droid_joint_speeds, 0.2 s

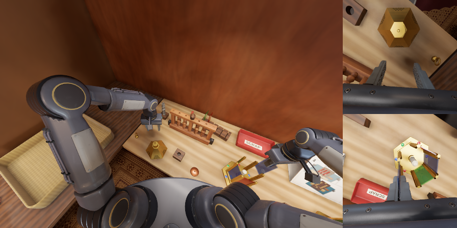R joints -25 -21 -59 123 -40 63 -19, 214 -437 223, 0 0 -100, -5 100 0, 2. L joints -12 36 6 104 -30 51 38, 442 108 161, 0 0 -100, 0 100 0, 55. Torso joints 578. Base. Head 0 50. Camera 48 -1 769, 64 0 -77, 0 -100 0

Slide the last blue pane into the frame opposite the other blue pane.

[-0.47, 0.51, -1.04, 0.21, 0.14, -0.88, -0.25, 1.00, 0.00, 0.00, 0.00, 0.00, 0.00, 0.00, 0.00, 0.50, 0.001, 0.000, 0.000, 0.00, 0.00, 0.00]
